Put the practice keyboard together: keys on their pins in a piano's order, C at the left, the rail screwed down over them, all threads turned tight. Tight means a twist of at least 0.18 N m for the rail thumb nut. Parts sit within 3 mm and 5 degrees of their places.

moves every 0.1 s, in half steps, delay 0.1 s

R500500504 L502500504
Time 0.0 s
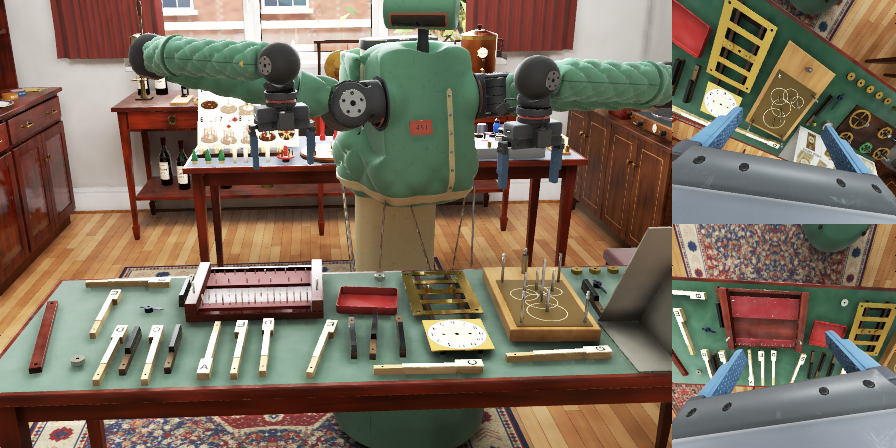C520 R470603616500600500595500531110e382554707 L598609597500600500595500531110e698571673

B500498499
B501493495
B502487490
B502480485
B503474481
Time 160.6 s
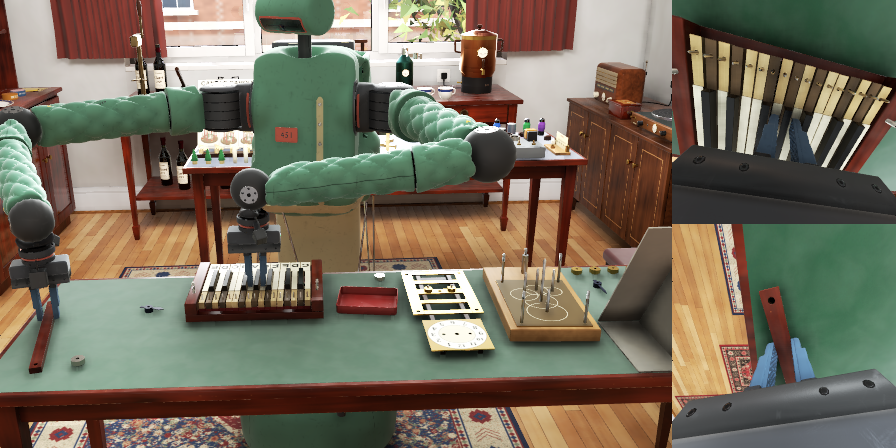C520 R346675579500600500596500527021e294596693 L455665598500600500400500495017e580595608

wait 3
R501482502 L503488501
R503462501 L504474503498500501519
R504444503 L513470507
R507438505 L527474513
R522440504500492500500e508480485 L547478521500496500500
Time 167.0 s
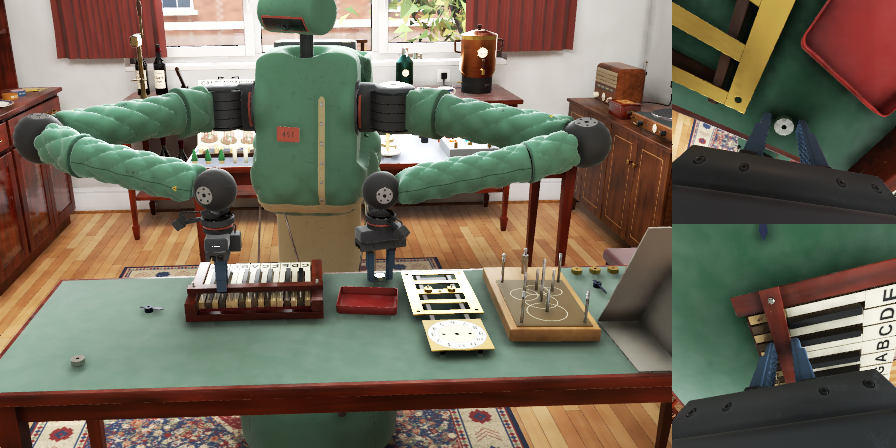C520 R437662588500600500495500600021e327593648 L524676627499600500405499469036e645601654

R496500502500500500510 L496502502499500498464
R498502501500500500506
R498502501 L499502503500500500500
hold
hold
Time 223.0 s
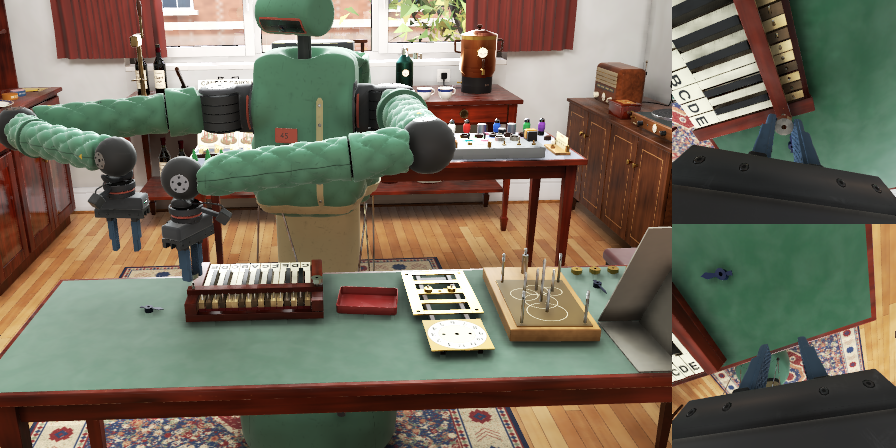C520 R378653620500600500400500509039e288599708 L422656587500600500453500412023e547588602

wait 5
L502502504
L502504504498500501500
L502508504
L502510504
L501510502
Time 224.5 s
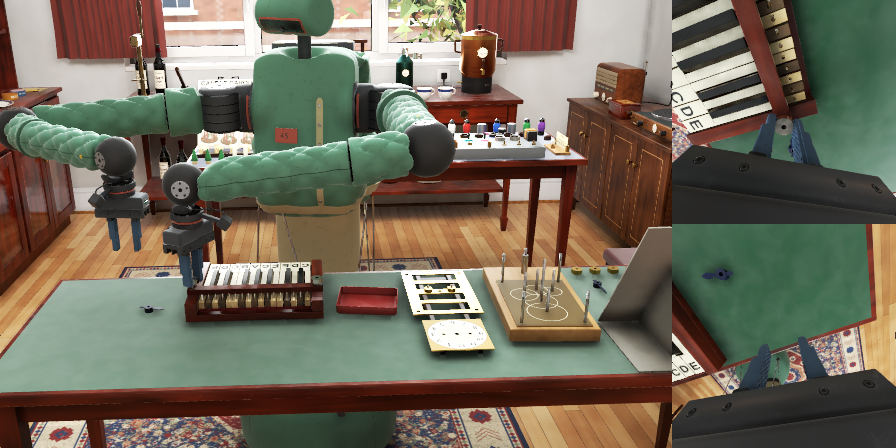C520 R378653620500600500400500509039e288599708 L422659587500600500453500412023e547590602

hold
hold
L502500504500500500510
L502500504500500500506
hold
L503500501
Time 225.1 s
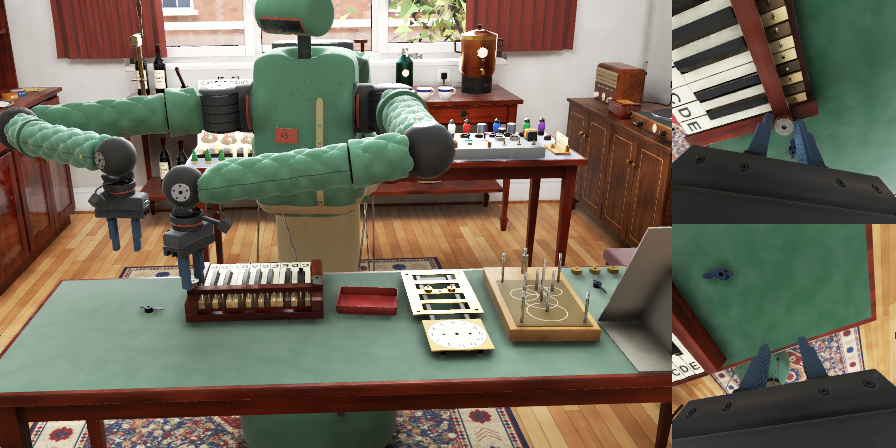C520 R378653620500600500400500509039e288599708 L422660587500600500453500412029e547591602

L503496501
L503484501
L510476502500500500525
L524474503
L543476505500496500500
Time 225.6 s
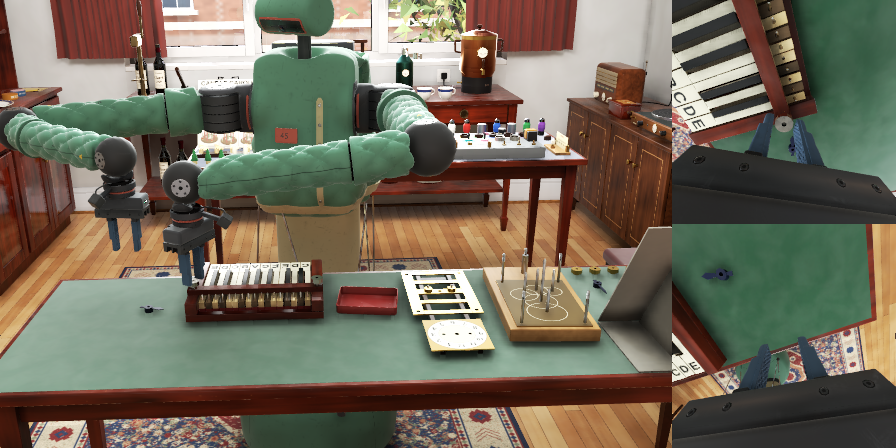C520 R378653620500600500400500509039e288599708 L423657587500600500453500412029e548589602

L568480505500488500500
L591486506500484500500
L612492507500482500500
L626494508500480500500e611492527
L635496508500478500500
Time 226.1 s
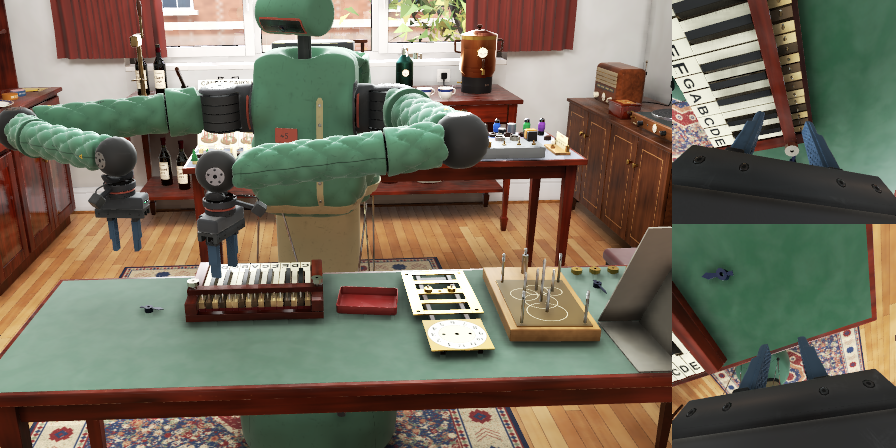C520 R378653620500600500400500509039e288599708 L443652588500600499463499407054e568587605

L633496509500478500500
L625496509502478499500
L607496507502480499500
L590498505500482500500
L571500506500486500500e554496530
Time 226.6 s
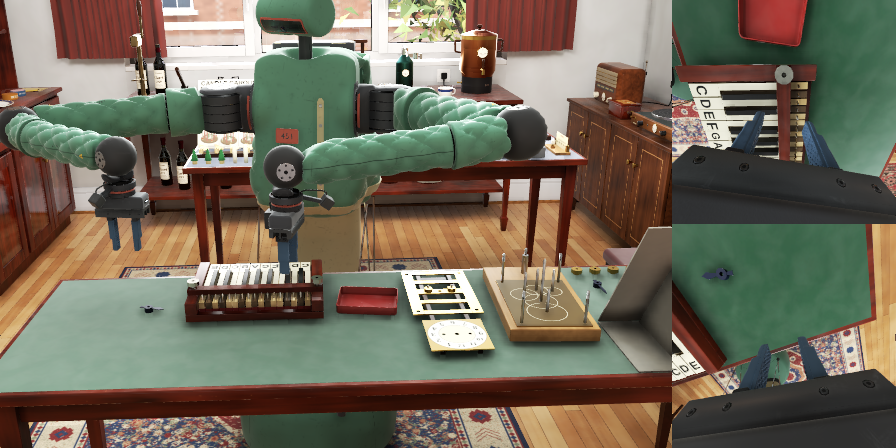C520 R378652620500600500400500509039e288599708 L476651589500600500482500402054e599586617

L554500503502492499500
L535500502
L515502503
hold
hold
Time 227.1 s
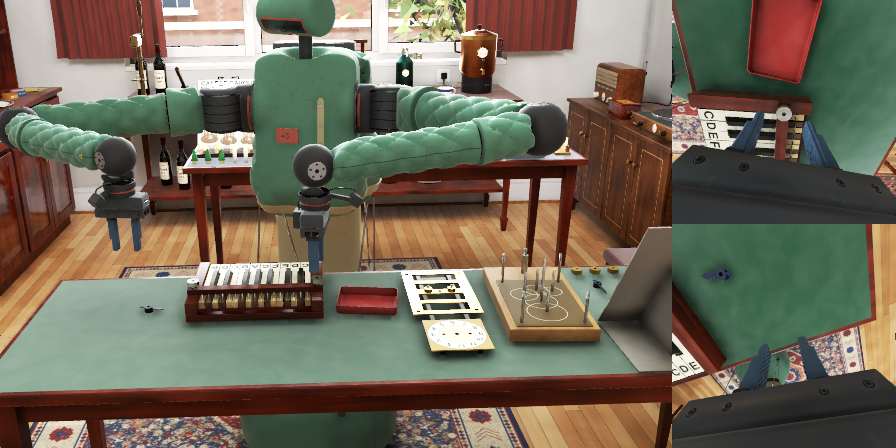C520 R378653620500600500400500509039e288599708 L488651590500600500489500401054e610585623

hold
hold
L503512501498498501482
L503524501
L504534503500500500500
L501536502
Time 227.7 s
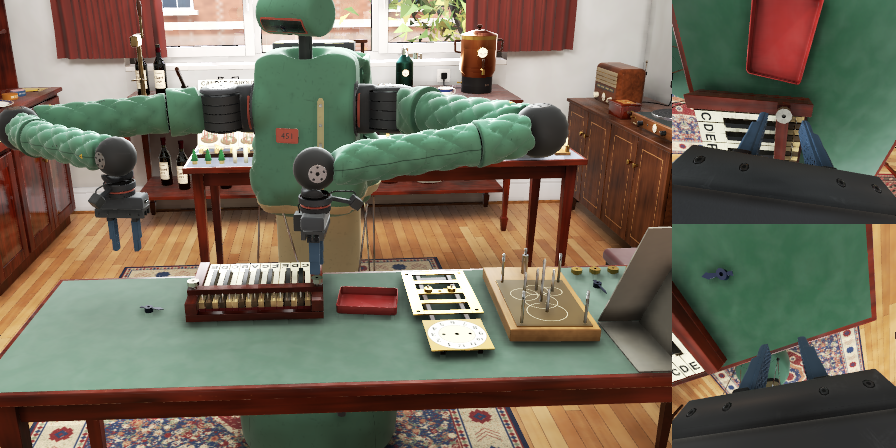C520 R378653620500600500400500509039e288599708 L488653590500600500490500401036e610587623

L501530502
L501520502
L501510502
hold
L503502501
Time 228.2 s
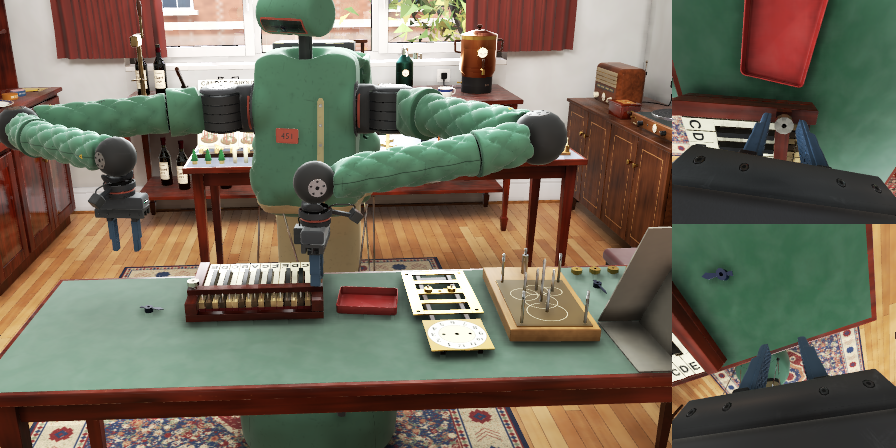C520 R378653620500600500400500509039e288599708 L488660590500600500489500401036e609590622

L504502503500500500464
hold
hold
L501500502
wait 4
R510500497500492500500
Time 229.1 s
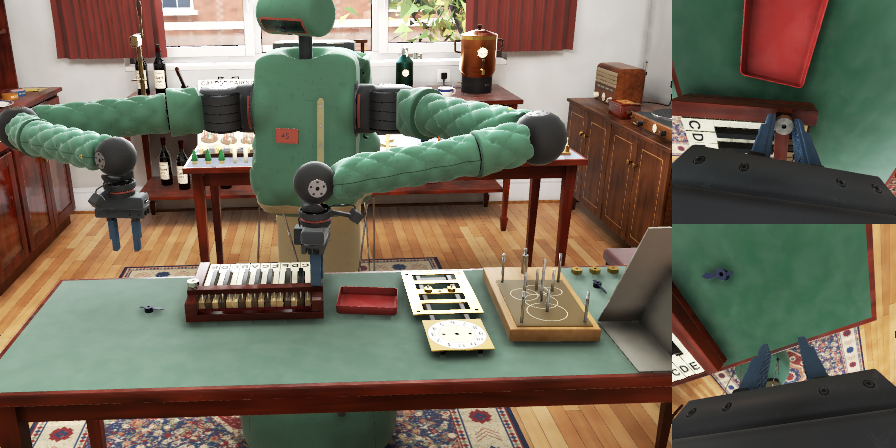C520 R378653620500600500400500509039e288599708 L488660590500600500489500401024e609590622

R521500489500484500515
R539498475500472500500
R557498461500460500500
R576498447500454500500e544500398
R591498437500452500500
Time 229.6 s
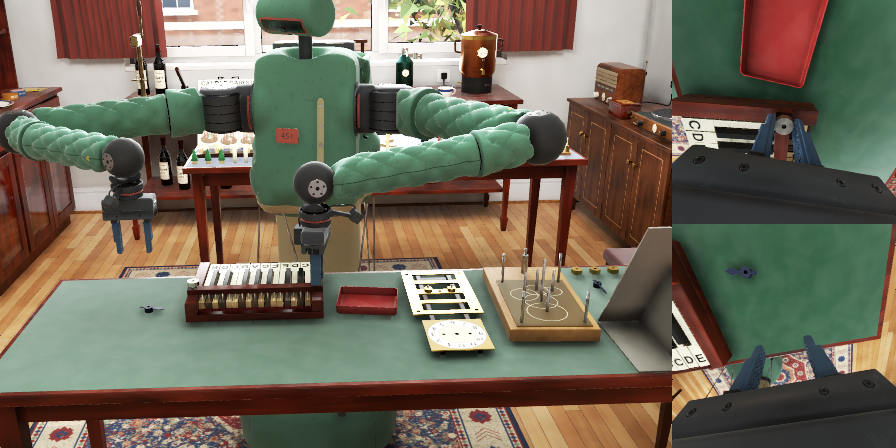C520 R386652614500600500401500489054e292600698 L488660590500600500489500401024e609590622

R601494429498452501500
R604496427498452501500
R595496435500452500500
R580496445499456498500e566500414
R561498457497468499500e555494433
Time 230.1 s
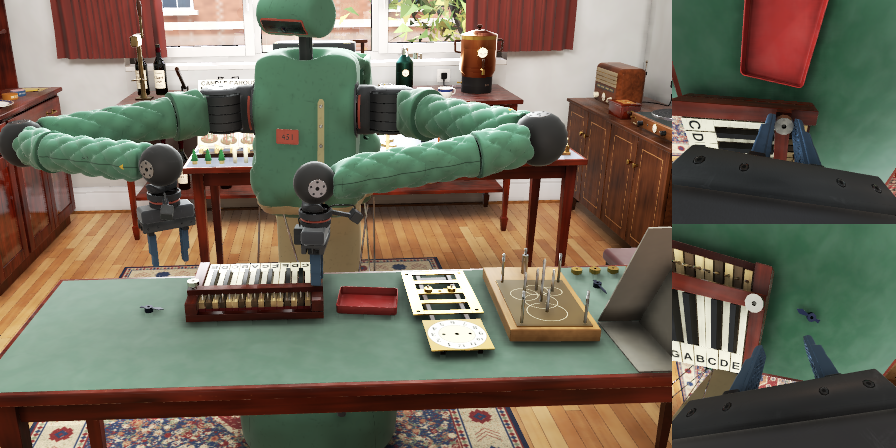C520 R411651595499600501415500447054e308601669 L488660590500600500489500401024e609590622

R549498468497478499500 Le493500495
R531500482500488500500e530506466
R517496489
hold
R502498499
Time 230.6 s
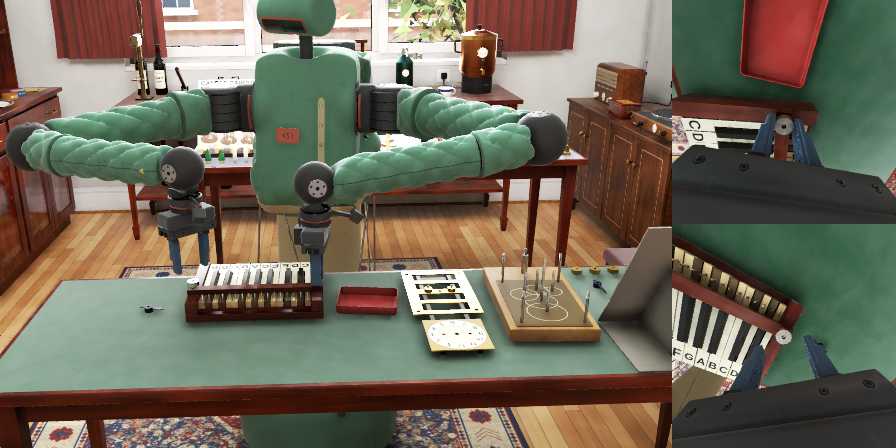C520 R422651587500600500427500432054e317600658 L488660590500600500489500401024e609590622

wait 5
R499500503
hold
hold
hold
R501512502500500500482
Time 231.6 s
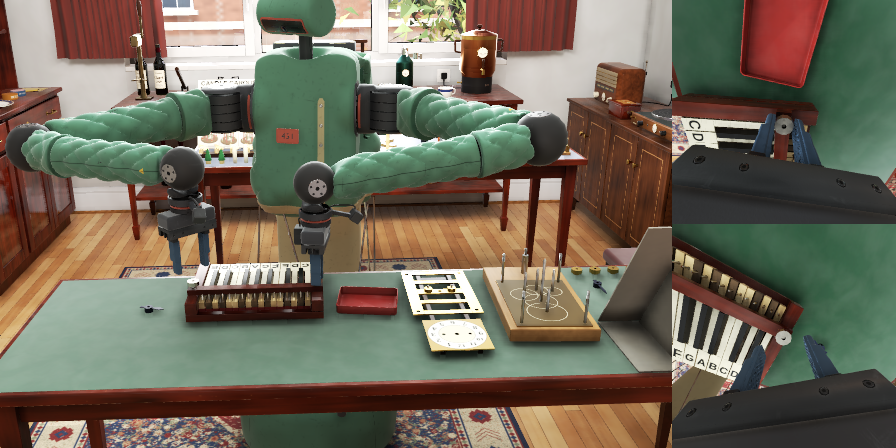C520 R422651587500600500427500432054e317600658 L488660590500600500489500401024e609590622

R501524502
R501534502
R501538502
R501532502
R501522502
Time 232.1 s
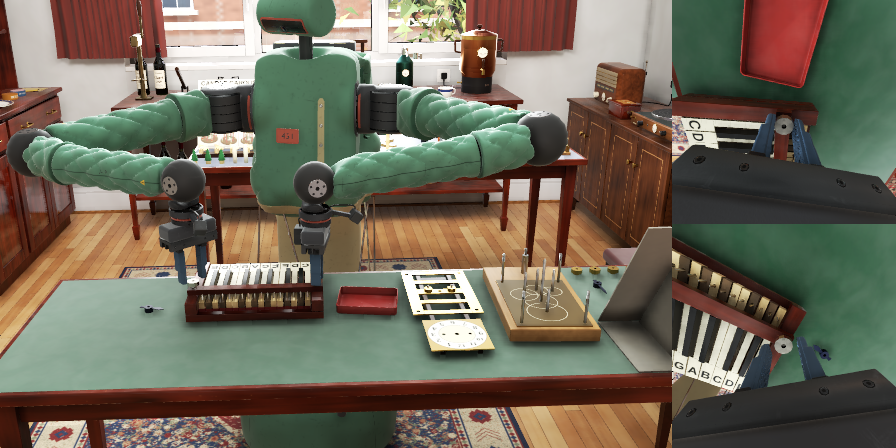C520 R422658587500600500427500432036e317603658 L488660590500600500489500401024e609590622

hold
hold
R501500502498500501464
hold
R501500502500500500500
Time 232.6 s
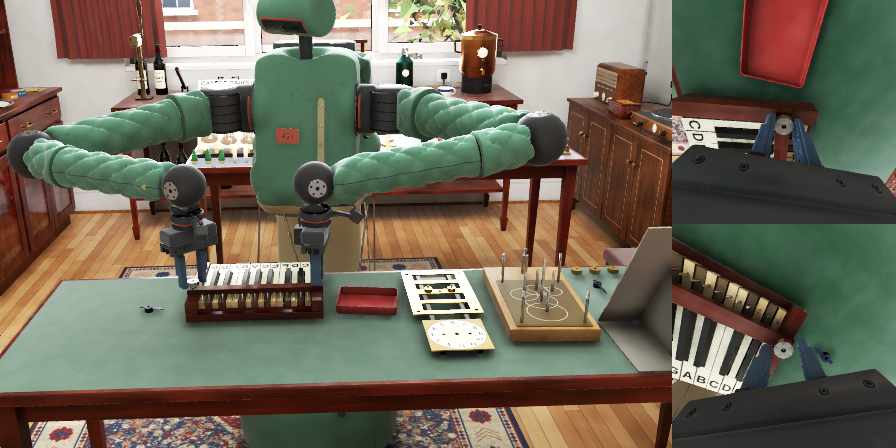C520 R422660587499600500427499432036e318605658 L488660590500600500489500401024e609590622

hold
R499500503
hold
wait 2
R501502502500538500500 L501502502500538500500
R501502502500578500500e508504494 L501502502500578500500e495502498
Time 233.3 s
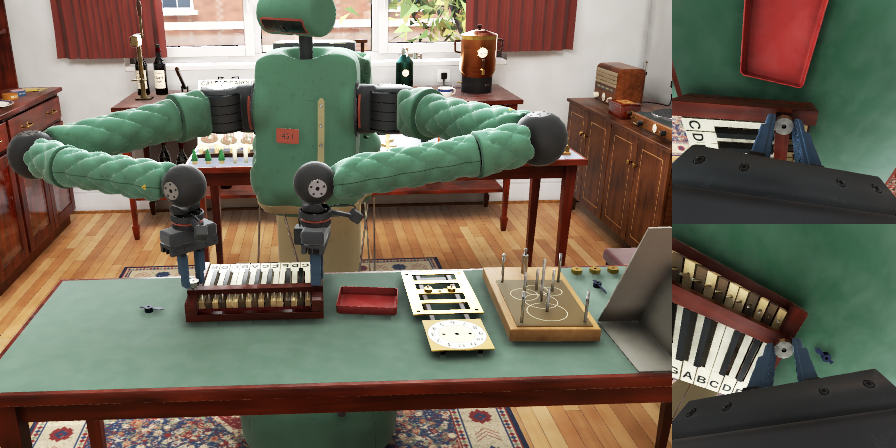C520 R422660587500600500424500434025e317605658 L488660590500600500486500401024e609590622

R499504503500598500500 L501504502500598500500
R499504503500606500500 L501504502500606500500e496500497
R499504503500612500500e506508495 L501504502500612500500
R499504503500610500500 L501504502500610500500
R501504502500610500500 L501504502500612500500
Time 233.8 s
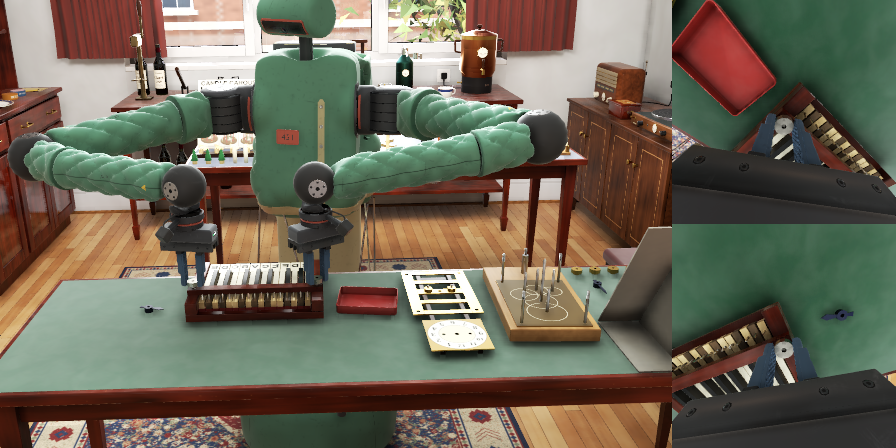C520 R422660587500600500403500524025e318606658 L488660590500600500411500454024e609589622

R501504502500612500500e504508495 L501504502498612501500
R501504502500612500500 L502504504498612501500
R499504503500612500500 L502504504500612500500e496502497
R499504503500610500500e506508495 L502504504500612500500
R499504503500612500500 L501504502499612498500
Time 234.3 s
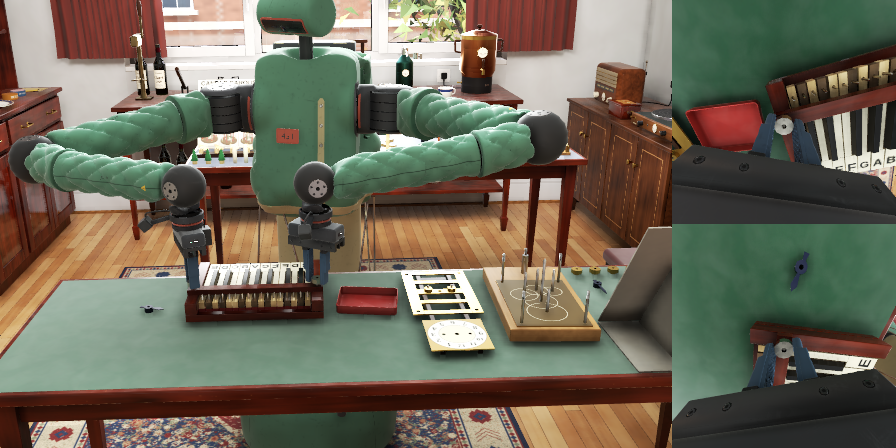C520 R422660587500600500470500595025e318608658 L488660590499600500415500553024e609590622

R501504502500614500500 L504504503499614498500
R501504502500612500500 L504504503500612500500e494504497
R501504502500612500500 L504504503500612500500
R499504503500612500500e508506494 L503504501499612498500
R499504503500612500500 L503504501499614498500
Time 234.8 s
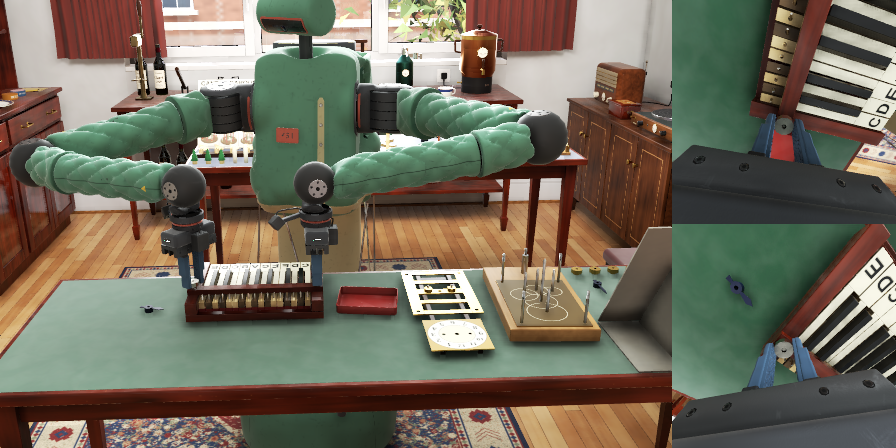C520 R422660587500600500567500574025e318610658 L488660590499600500503500600024e609590622

R499506503500614500500 L503504501500614500500e496500497
R501506502500612500500 L503504501500612500500
R501506502500610500500e508510494 L503504501499610498500
R501506502500612500500 L503504501497612499500
R499506503500612500500 L503504501498612501500e494502497
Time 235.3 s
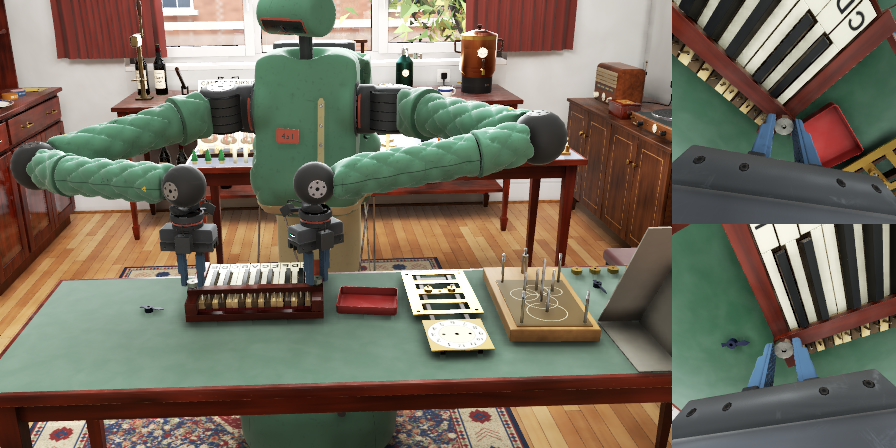C520 R422660587500600500598500480025e318612658 L488660590500600500588500548024e609590622

R501506502500614500500 L503504501500614500500
R501506502500612500500 L503504501499612498500
R499506503500610500500e506514495 L503504501499610498500e494502497
R499506503500608500500 L503504501500610500500
R499506503500604500500 L503504501500604500500e491500496
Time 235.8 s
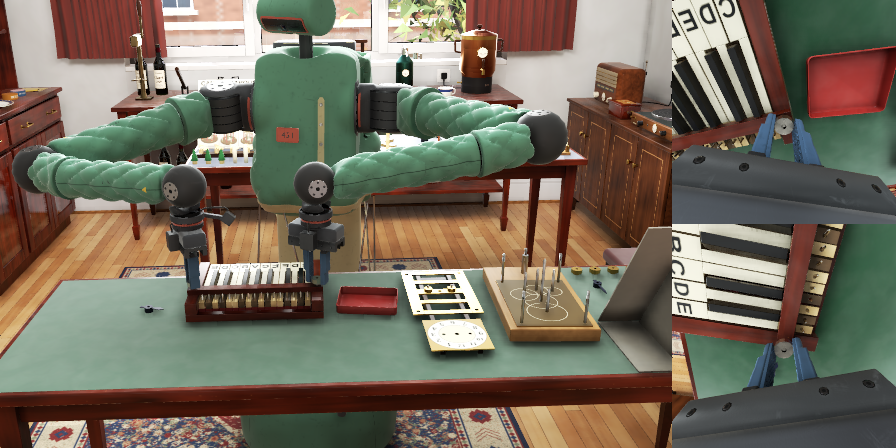C520 R422660587500600500532500405025e318614658 L488660590499600500586500448024e609590622

R501506502500590500510 L503504501499590498510
R499506503500554500508 L501504502499554498508
hold
L501504502
R503498501500494500500 L502500504500494500500
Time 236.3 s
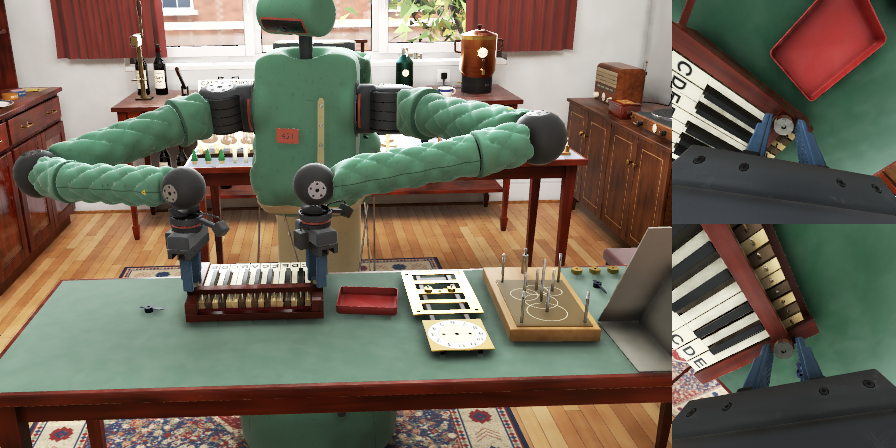C520 R422661587500600500480500402033e318617659 L488661590500600500548500412032e609589622

R501498502500462500500 L502500504500462500500
R501498502500426500500e503490494 L501500502498426501500
R501500502500404500500 L501502502498404501500e494500497
R501500502500394500500 L501500502500394500500
R501502502500388500500 L501500502500390500500
